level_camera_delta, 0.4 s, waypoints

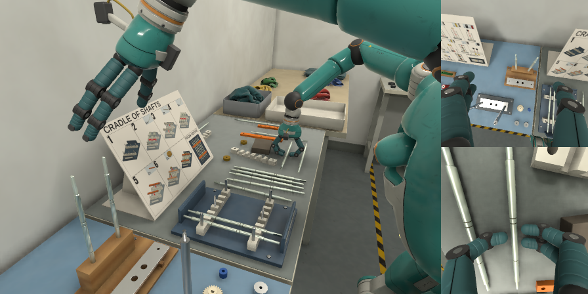R 279 555 1070, 0 100 1, -93 -1 36, 19, tips 0 -19 129, 12 18 131, -12 17 130. L -154 144 421, -51 86 10, 28 5 96, 126, tips 0 75 146, 12 -74 146, -12 -74 146. Base. Camera 554, 0 43 90, 100 -1 0

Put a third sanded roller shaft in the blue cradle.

R500501500500500500490t500505500i500495500m500495500 L500500500t500499500i500500500m500500500 B500500500
